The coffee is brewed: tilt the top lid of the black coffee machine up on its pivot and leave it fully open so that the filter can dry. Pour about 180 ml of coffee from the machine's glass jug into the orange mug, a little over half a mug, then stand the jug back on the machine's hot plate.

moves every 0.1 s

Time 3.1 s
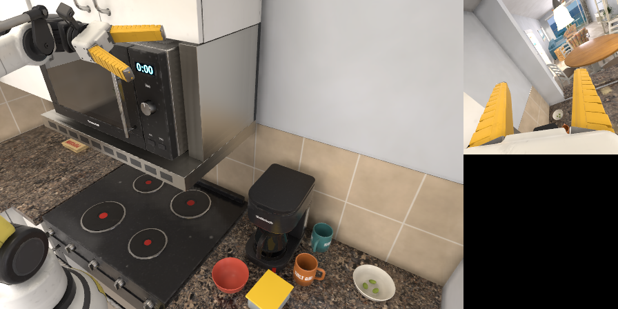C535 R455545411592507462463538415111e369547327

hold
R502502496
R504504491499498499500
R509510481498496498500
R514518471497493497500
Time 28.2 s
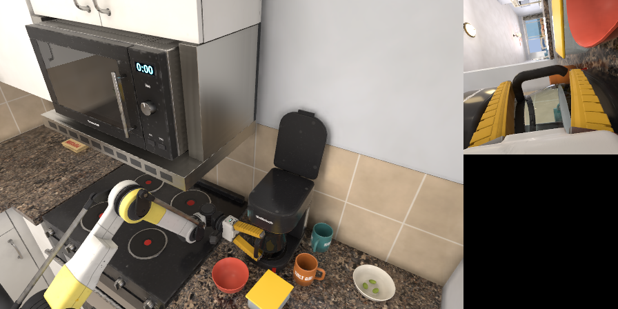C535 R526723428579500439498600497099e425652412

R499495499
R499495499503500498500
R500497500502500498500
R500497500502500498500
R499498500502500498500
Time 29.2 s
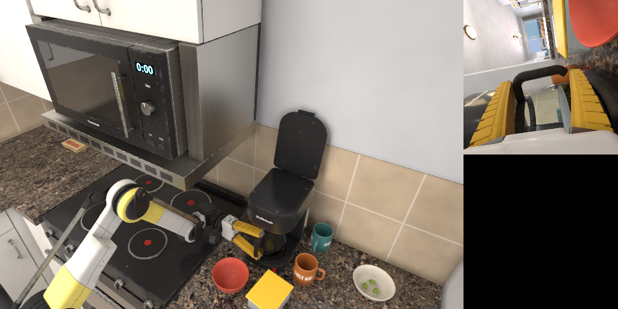C535 R526722428579500439500600500098e425651411

R493495490499499501500
R490493488497499502500
R489491487496500503500
R488489487495500504500
R487488487494500504500
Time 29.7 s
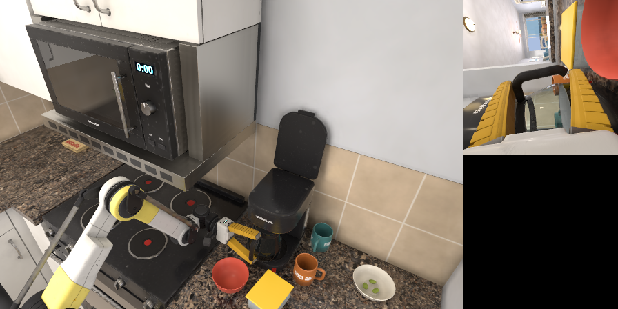C535 R521718421580501440492599491098e421645407

R486488487494500504500
R485488486493500505500
R484487485493500505500
R485486484493499505500
R485485482493499505500
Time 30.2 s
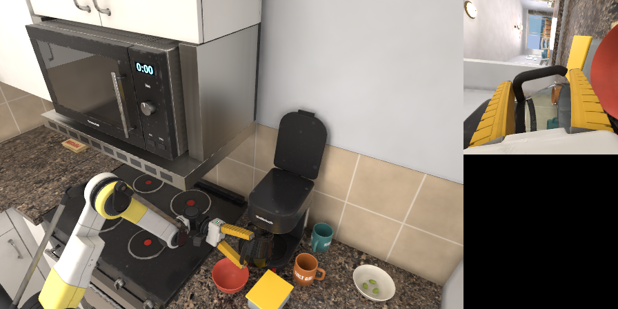C535 R513713414581501441481595476098e416637401

R486483479493500504500
R489482476494499504500
R492481473494499504500
R497480470494498503500
R503481468495497503500
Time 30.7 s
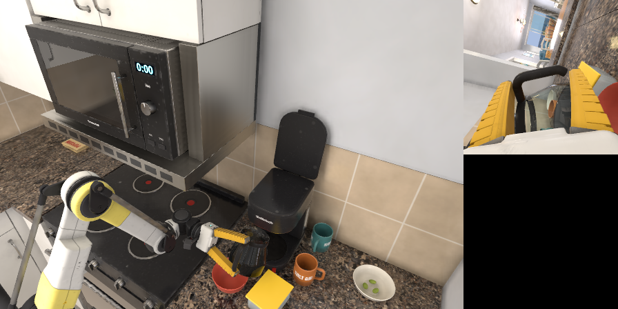C535 R508704401582501443473589463098e408627389

R513483467496495502500
R521485466496493501500
R531488468496492501500
R538492471497491502500
R542494476497491502500
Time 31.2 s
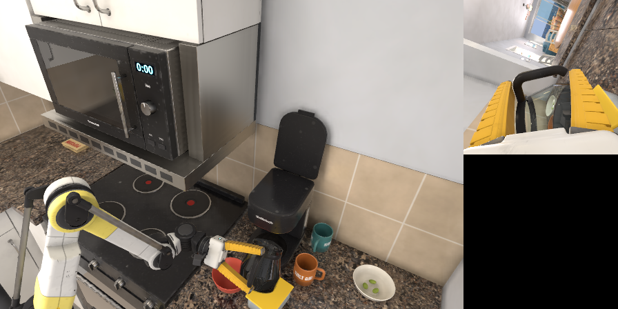C535 R521697384588501453474584452098e406622376

R545496478497490501500
R546496483496490501500
R545497487495490502500
R543497492494491503500
R539497497493492502500
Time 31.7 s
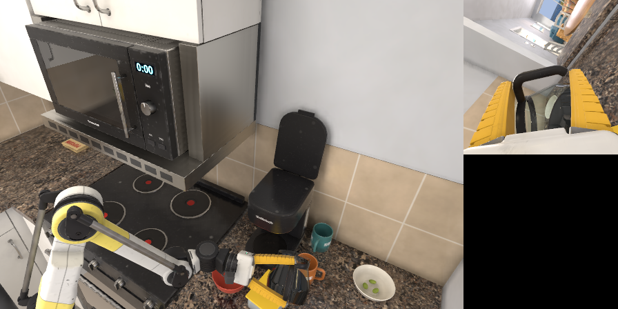C535 R542696375595501467479578441098e414624369

R534496503491494502500
R528497508489495503500
R521497512489497503500
R516497514489498503500
R511497515490498503500
